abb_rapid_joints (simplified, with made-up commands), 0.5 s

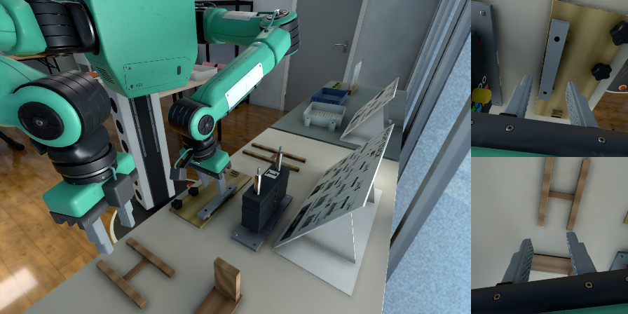R joints 103 59 -115 105 -87 75 -166, 564 -351 163, 0 0 -100, -50 87 0, 43. L joints 90 -6 -111 80 -86 84 5, 509 -99 85, -4 26 -97, -98 -18 -1, 43. Torso joints 570. Base. Camera 875 -399 462, -59 61 -53, 72 70 1
T_ROB_R: MoveAbsJ [102.8,59.0,-114.7,104.6,-87.1,74.8,-165.9], v10, fine, tool0;
T_ROB_R: g_MoveTo 43.3;
T_ROB_L: MoveAbsJ [89.8,-5.6,-111.1,80.4,-85.6,84.2,5.5], v10, fine, tool0;
T_ROB_L: g_MoveTo 43.2;
Set_torso [569.8];
Set_base [0.0,0.0,0.0];

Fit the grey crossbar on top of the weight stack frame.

T_ROB_L: MoveAbsJ [85.7,-6.8,-113.7,77.2,-88.3,81.4,4.8], v100, fine, tool0;
